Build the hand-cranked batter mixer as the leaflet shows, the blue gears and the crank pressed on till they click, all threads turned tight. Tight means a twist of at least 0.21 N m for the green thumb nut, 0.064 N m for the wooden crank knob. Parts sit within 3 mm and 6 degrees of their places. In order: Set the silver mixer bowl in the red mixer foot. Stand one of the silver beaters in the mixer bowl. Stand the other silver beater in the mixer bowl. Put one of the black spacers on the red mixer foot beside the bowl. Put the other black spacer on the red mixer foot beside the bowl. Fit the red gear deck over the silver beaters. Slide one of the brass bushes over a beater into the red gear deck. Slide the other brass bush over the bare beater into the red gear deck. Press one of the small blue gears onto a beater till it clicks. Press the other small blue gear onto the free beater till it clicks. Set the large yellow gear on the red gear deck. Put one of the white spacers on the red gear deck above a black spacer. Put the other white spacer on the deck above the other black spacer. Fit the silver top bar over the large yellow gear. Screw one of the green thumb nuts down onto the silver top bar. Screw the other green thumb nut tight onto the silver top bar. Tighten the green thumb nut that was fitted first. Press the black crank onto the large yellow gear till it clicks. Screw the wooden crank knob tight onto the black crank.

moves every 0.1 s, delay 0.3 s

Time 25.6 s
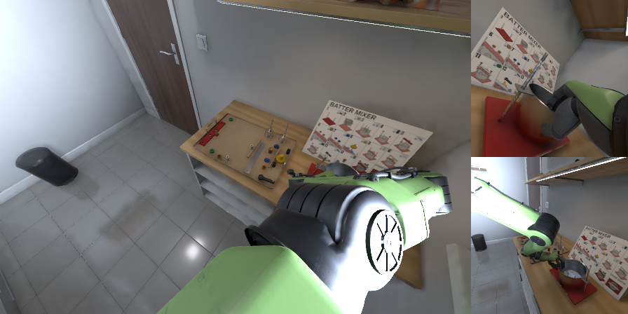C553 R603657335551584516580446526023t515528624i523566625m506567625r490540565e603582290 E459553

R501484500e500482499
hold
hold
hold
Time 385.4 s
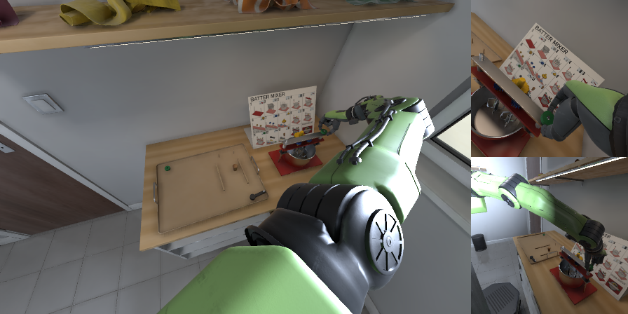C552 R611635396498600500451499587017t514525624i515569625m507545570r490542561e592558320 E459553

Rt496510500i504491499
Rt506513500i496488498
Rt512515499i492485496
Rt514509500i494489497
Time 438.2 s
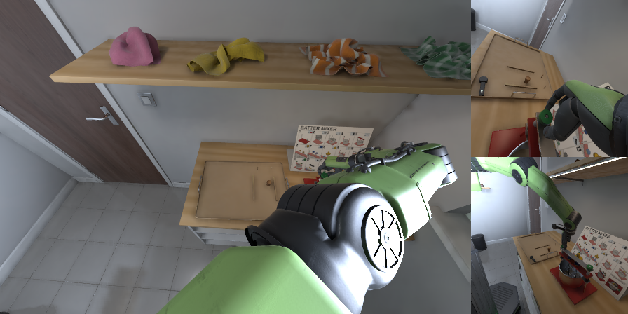C552 R613669354500600499420500560015t505526624i526567625m506545569r490541561e602572301 E459553

Rt512514498i491483494
Rt512507499i492487495
Rt512507499
Rt512507498i493487495
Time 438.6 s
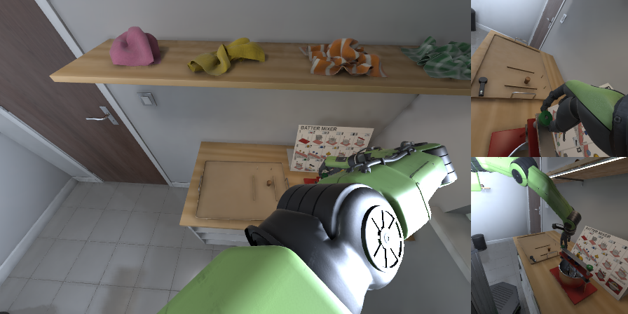C552 R613669354500600499420500560001t502537624i530561626m506545569r490541561e603572301 E459553

Rt512508497i493487494
Rt513509496i493487494
Rt513511496i493486494
Rt513513496i494485495
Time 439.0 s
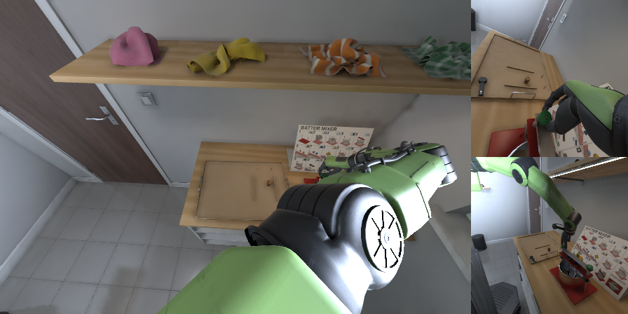C553 R613669354500600499420500560004t504534624i527563626m506545569r490541561e602572301 E459553

Rt512514495
Rt511515495i500485495
Rt505497500i499502500
Rt504494500i499505500
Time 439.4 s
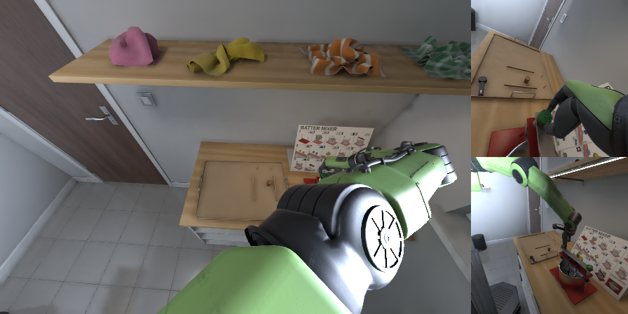C553 R613669354500600499420500560009t510530624i517564625m506545569r490541561e602572300 E459553

Rt502494500
Rt496497500i505503500
Rt488502500i512498500
Rt484507500i516494500
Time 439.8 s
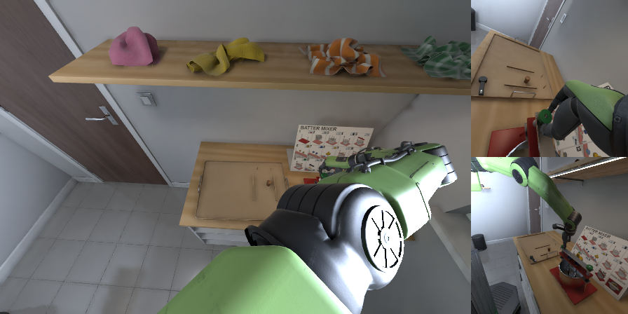C553 R613669354500600499420500560015t515526624i515568625m506545569r490541561e602572301 E459553

Rt487509500i512492500
Rt496510500i504491499
Rt506513499i495487497
Rt511514498i491483495
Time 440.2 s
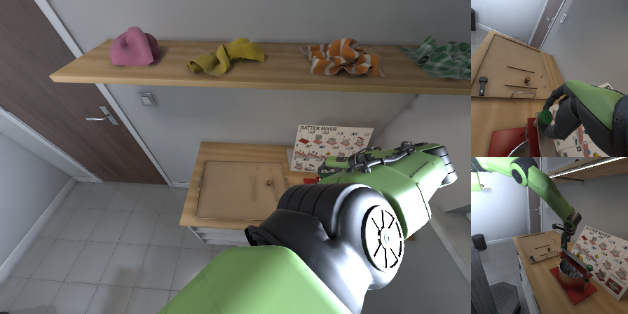C552 R613669354500600499420500560012t502528624i529566625m506545569r490541561e602572301 E459553

Rt512508499i492486496
Rt512507499
Ri493487495
Rt512508497i492487494
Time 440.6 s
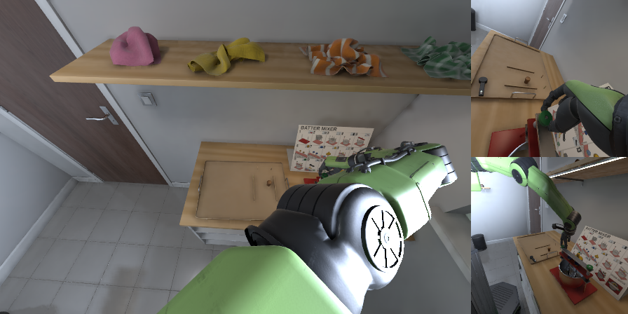C552 R613669354500600499420500560001t502537624i530561626m506545569r490541561e603572301 E459553

Rt513509497i492487494
Rt513510496i492486494
Rt514512495i494486494
Ri496485495
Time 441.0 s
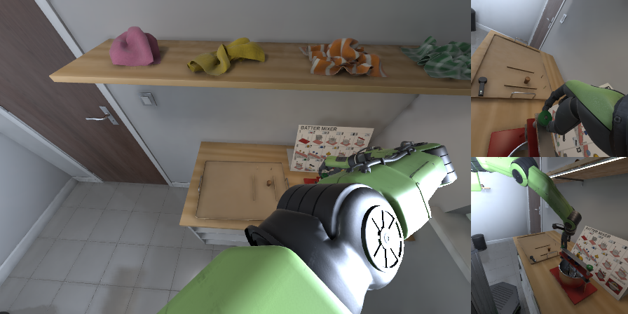C553 R613669354500600499420500560005t505533624i526563626m506545569r490541561e602572301 E459553

Rt511515495
Rt506498500i498501500
Rt504496500i498504500
Rt504495500i499505500
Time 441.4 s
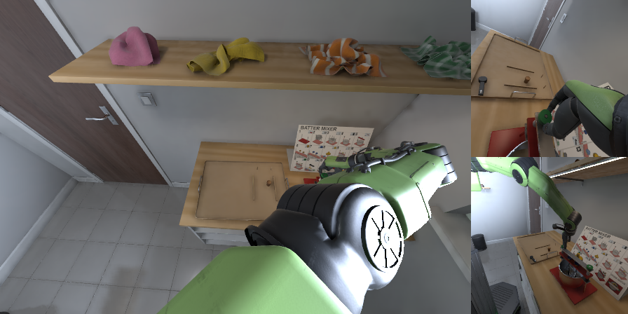C553 R613669354500600499420500560010t512529624i517564625m506545569r490541561e602572300 E459553

Rt498497500i502503500
Rt490500500i509500500
Rt484504500i514495500
Rt484508500i514492500
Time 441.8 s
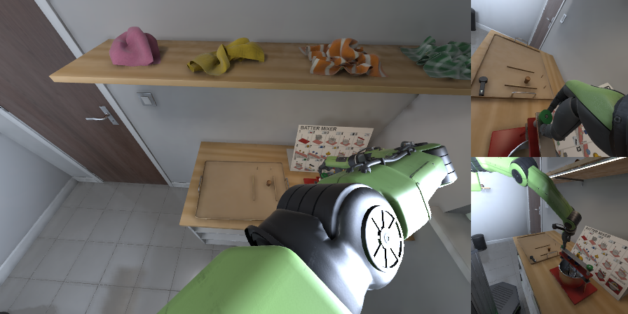C552 R613669354500600499420500560017t516525624i515569625m506545569r490541561e602572301 E459553

Rt492509500i507491499
Rt503512500i499489498
Rt511514498i492485495
Rt512514498i491483495
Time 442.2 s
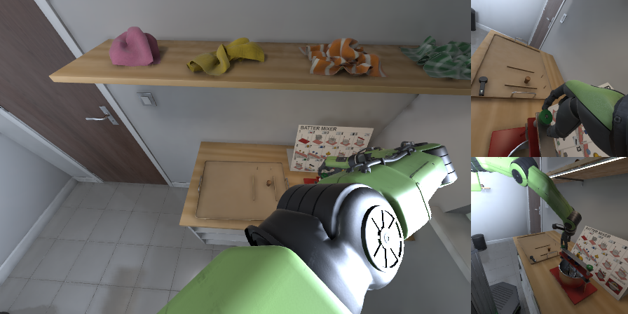C552 R613669354500600499420500560010t499529624i531565626m506545569r490541561e602572301 E459553

R501500499t512507499i493487496
Rt512507499i493487495
Rt512507498i492487495
Rt513508497i492487494
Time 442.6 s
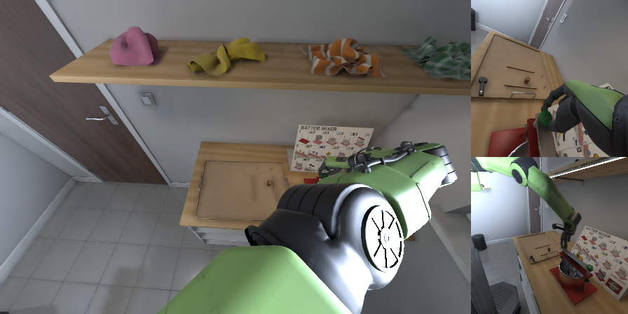C552 R613669354500600499420500560001t502537624i530561626m506545569r490541561e603572301 E459553

Rt513510496i492486494
Rt514511495i494486494
Rt513513495i495485494
Rt512514495i498485495
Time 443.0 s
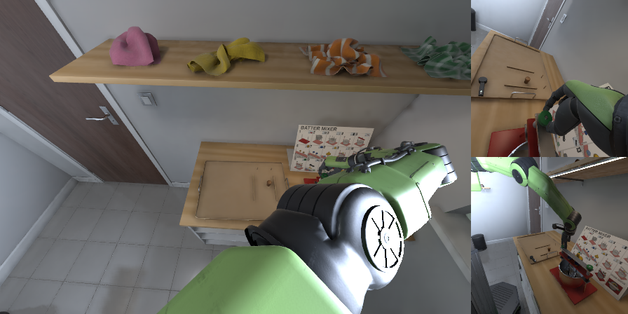C553 R613669354500600499420500560006t505533624i524563626m506545569r490541561e602572301 E459553

hold
Rt505497500i499503500
Rt504494500i499505500
Rt502495500
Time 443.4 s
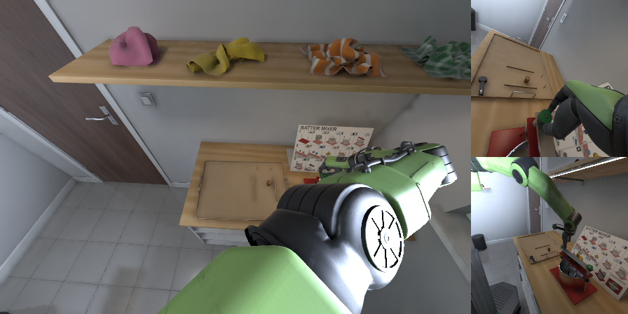C553 R613669354500600499420500560010t512529624i516564625m506545569r490541561e602572300 E459553

Rt494498500i506502500
Rt486503500i512497500
Rt483507500i515493500
Rt488509500i510492500
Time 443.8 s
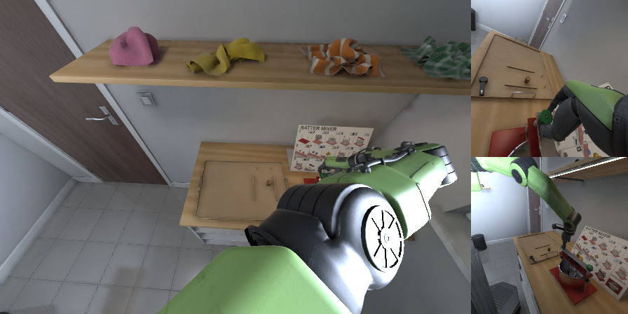C552 R613669354500600499420500560018t516524624i515569625m506545569r490541561e602572301 E459553

Rt498511500i502490499
Rt508513499i495486496
Rt512515498i491483495
Rt512507499i492487495
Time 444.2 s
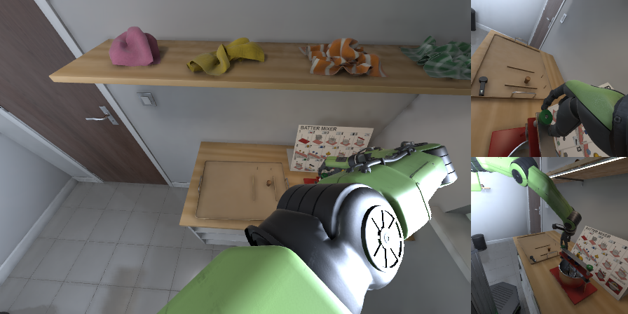C553 R613669354500600499420500560008t498531624i532564626m506545569r490541561e602572301 E459553

Rt512507499
Rt512507498i493487495
Rt512508497i493487494
Rt513509496i493487494
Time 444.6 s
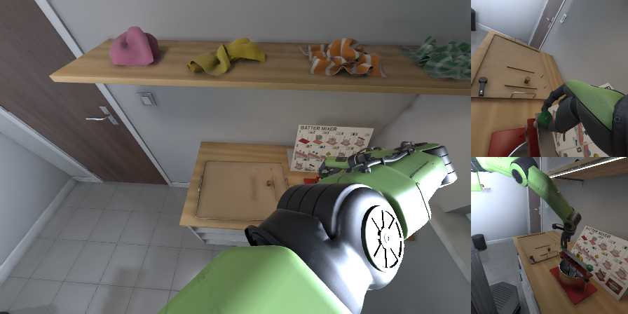C552 R613669354500600499420500560002t503536624i528562626m506545569r490541561e602572301 E459553

Rt514511496i494486494
Ri494485495
Rt513514496
hold
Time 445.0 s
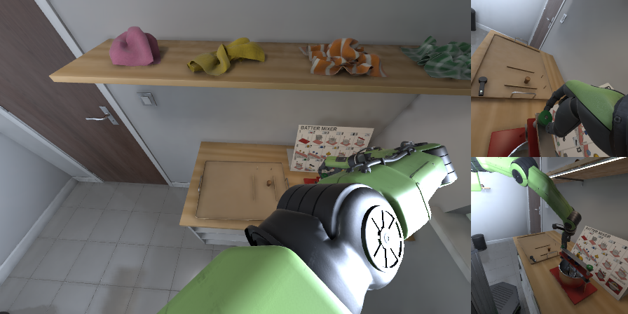C553 R613669354500600499420500560007t506532624i523564625m506545569r490541561e602572300 E459553

Rt506498500i499501500
Rt504495500i499504500
Rt503494500i499505500
Rt497497500i504503500
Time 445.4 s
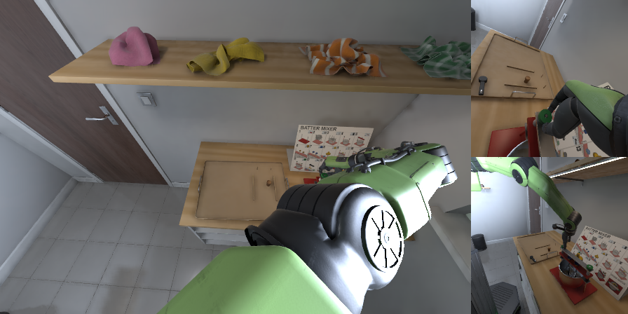C553 R613669354500600499420500560010t513530624i515565625m506545569r490541561e602572300 E459553

Rt489501500i511499500
Rt484506500i515494500
Rt485508499i513492499
Rt494509499i505491499
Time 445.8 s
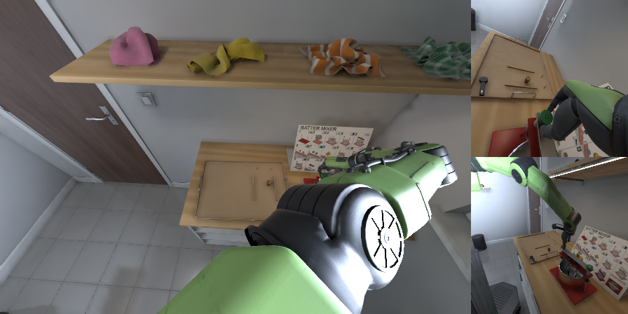C552 R613669354500600499420500560018t514524624i517570625m506545569r490541561e603572301 E459553

Rt504512499i497488497
Rt511514499i491484496
Rt513509500i492486496
Rt512507499i493487496
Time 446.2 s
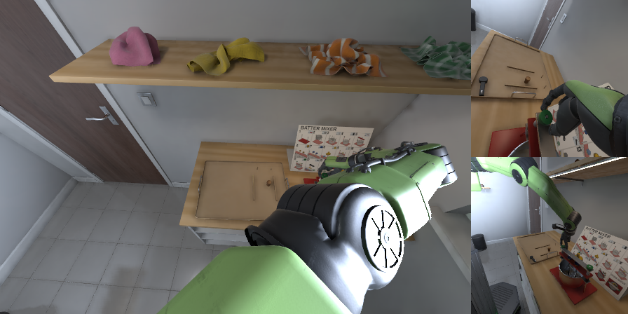C552 R613669354500600499420500560006t499533624i532562625m506545569r490541561e602572301 E459553

Rt512508498i493487495
Rt512508497i492487494
Rt512510497
Rt513511496i493486494
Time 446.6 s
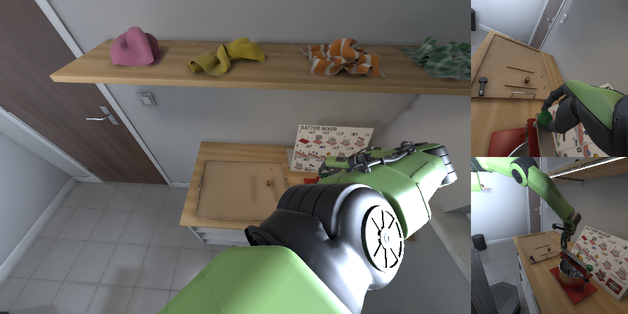C552 R613669354500600499420500560003t503535624i529562626m506545569r490541561e603572301 E459553

Rt513512496i494486495
Rt513513496i495485495
Rt512515495
Rt506499500i498501500
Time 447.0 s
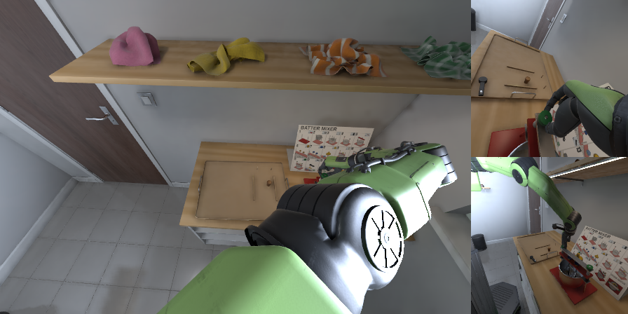C553 R613669354500600499420500560008t507531624i521564625m506545569r490541561e602572301 E459553

Rt505496500i499503500
Rt504495500i499505500
Rt500496500i501503500
Rt491499500i507501500
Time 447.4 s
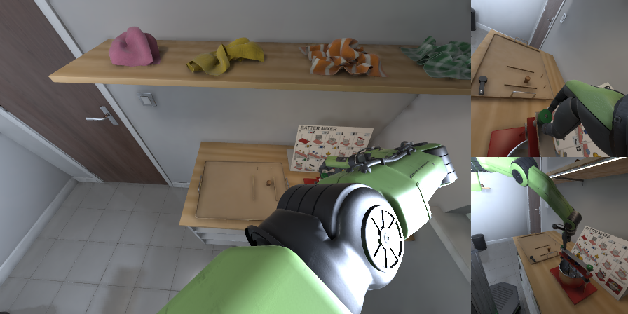C553 R613669354500600499420500560012t513528624i515566625m506545569r490541561e602572300 E459553

Rt485504500i514496500
Rt484508500i515493500
Rt490509499i509492499
Rt500511499i500489498
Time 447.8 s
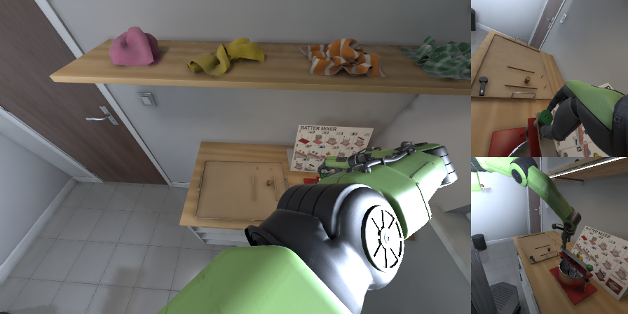C552 R613669354500600499420500560018t511524624i519569625m506545569r490541561e602572301 E459553

Rt509514498i493485496
Rt512514498i491483495
Rt512507500i493487496
Rt512507499i493487495
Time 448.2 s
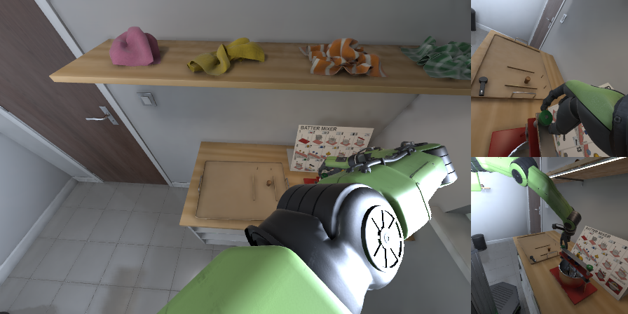C552 R613669354500600499420500560003t500535624i531562625m506545569r490541561e603572301 E459553

Rt512507498i492487495
Rt512508497i492487494
Rt513510496i493486494
Rt513512496i494486494
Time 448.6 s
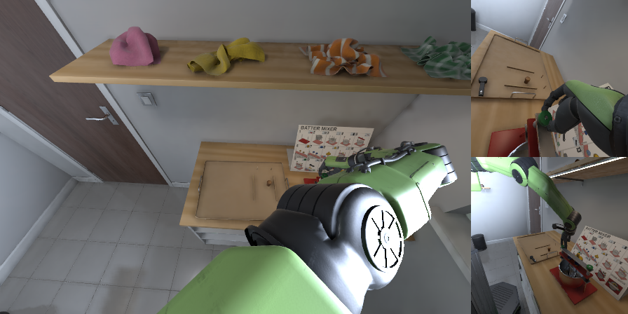C553 R613669354500600499420500560003t504535624i528562626m506545569r490541561e602572301 E459553

Rt513513496i495485495
Rt512514495
Rt511515495
Rt505497500i498502500
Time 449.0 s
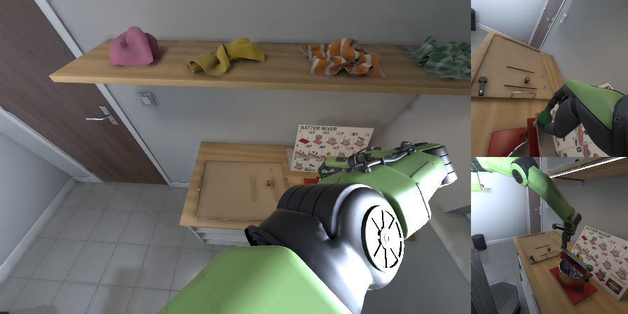C553 R613669354500600499420500560009t508531624i519564625m506545569r490541561e602572300 E459553

Rt504494500i498505500
Rt502495500
Rt496497500i505502500
Rt488502500i512498500
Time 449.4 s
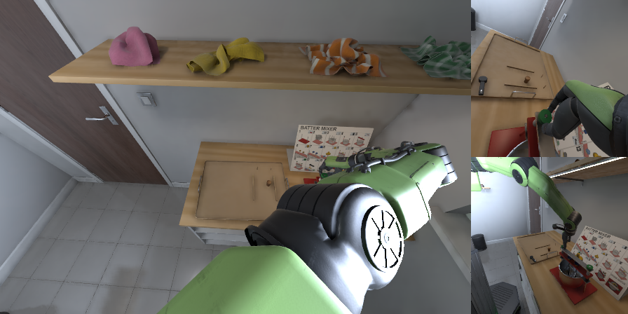C553 R613669354500600499420500560012t514528624i515566625m506545569r490541561e602572300 E459553

Rt484506500i516494500
Rt487509500i512492499
Rt496510500i504491499
Rt506513499i495487497
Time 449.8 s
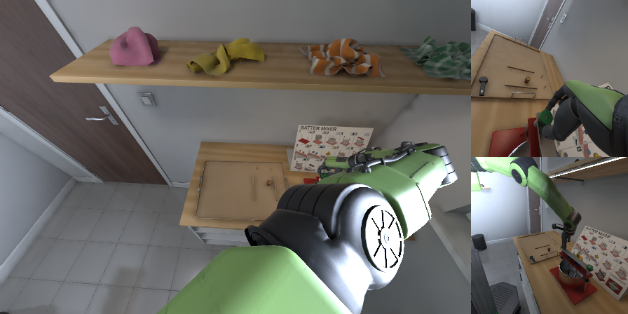C552 R613669354500600499420500560016t508525624i523568625m506545569r490541561e602572301 E459553

Rt511515498i491483495
Rt512508499i492486496
Rt512507499
Rt512507498i493487495
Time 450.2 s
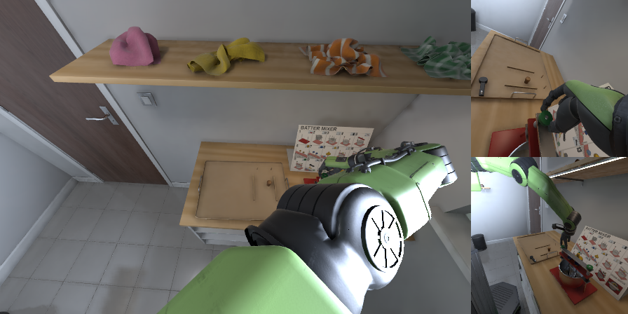C552 R613669354500600499420500560002t501536624i531561625m506545569r490541561e603572301 E459553

Rt512508497i492487494
Rt513509497i492487494
Rt513511496i493486494
Rt513512496i494486495
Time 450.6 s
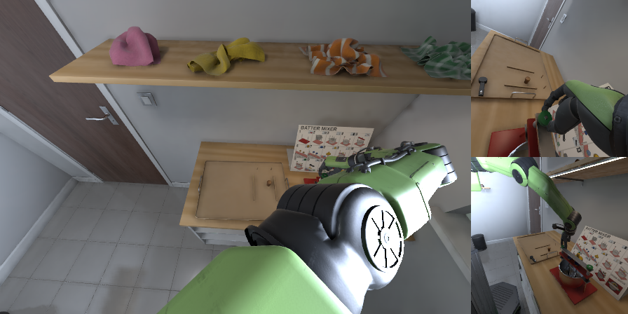C553 R613669354500600499420500560004t504534624i528562626m506545569r490541561e602572301 E459553

Rt513514495
hold
Rt506498500i498501500
Rt504496500i498504500
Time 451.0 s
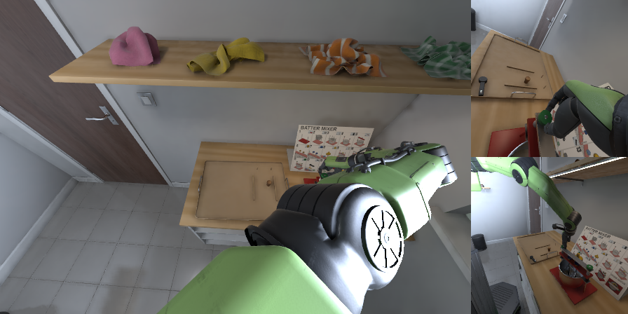C553 R613669354500600499420500560009t510530624i518564625m506545569r490541561e602572300 E459553

Rt503495500i498505500
R499500498t498497500i502503500
Rt490500500i509500500
Rt485504500i515495500
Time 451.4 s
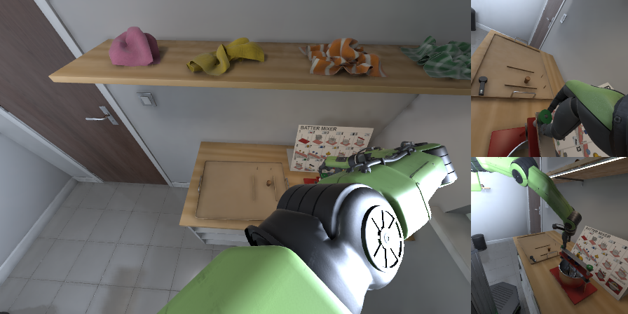C552 R613669354500600499420500560015t515526624i515568625m506545569r490541561e602572301 E459553

Rt485508500i515492500
Rt492509500i507491499
Rt502512499i498489497
Rt510514498i492485495
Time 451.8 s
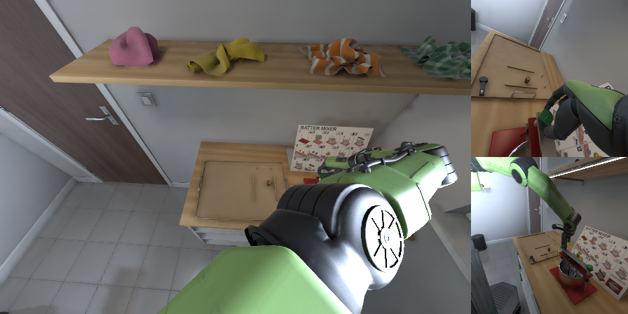C552 R613669353500600499420500560014t504526624i527567626m506545569r490541561e602572301 E459553

Rt511514498i491484495
Rt512507499i493487496
Ri493487496
Rt513508498i493487495
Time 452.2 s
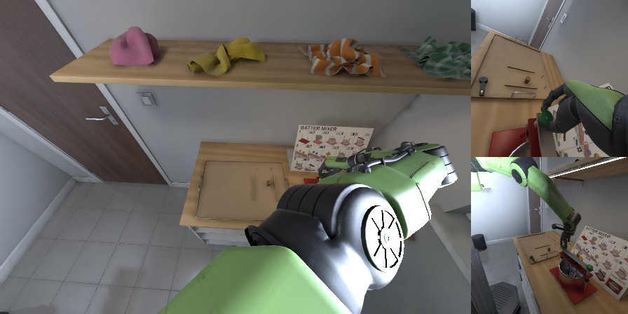C552 R613669353500600499420500560001t501536624i530561625m506545569r490541561e603572301 E459553

Rt513509497i492487494
Rt513511496i492486494
Rt513513495i493486494
Ri494485495
